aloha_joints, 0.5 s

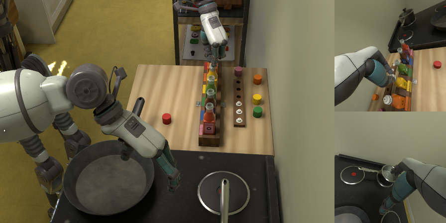R joints 100 49 -83 94 -116 71 -132, 805 -245 325, 0 0 -100, 100 0 0, 119, tips 21 -14 152, 30 130 154, 6 130 155. L joints 88 72 -85 110 77 -47 13, 656 336 189, 1 -2 -100, -88 48 -2, 1, tips 21 -41 154, 24 -69 156, 9 -56 78. Torso joints 555. Base. Camera 1191 -673 1084, -42 56 -71, 83 55 -5
[1.535, 1.261, -1.492, 1.920, 1.342, -0.817, 0.225, 0.01, 0.021, -0.041, 0.154, 0.024, -0.069, 0.156, 0.009, -0.056, 0.078, 1.754, 0.862, -1.457, 1.649, -2.026, 1.237, -2.300, 1.00, 0.021, -0.014, 0.152, 0.030, 0.130, 0.154, 0.006, 0.130, 0.155, 0.555, 0.000, 0.000, 0.000]

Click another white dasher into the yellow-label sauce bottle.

[1.589, 1.256, -1.516, 1.914, 1.367, -0.839, 0.225, 0.11, 0.021, -0.032, 0.153, 0.023, -0.081, 0.155, 0.009, -0.054, 0.082, 1.753, 0.863, -1.457, 1.649, -2.026, 1.236, -2.301, 1.00, 0.021, -0.014, 0.152, 0.030, 0.130, 0.154, 0.006, 0.130, 0.155, 0.555, 0.000, 0.000, 0.000]
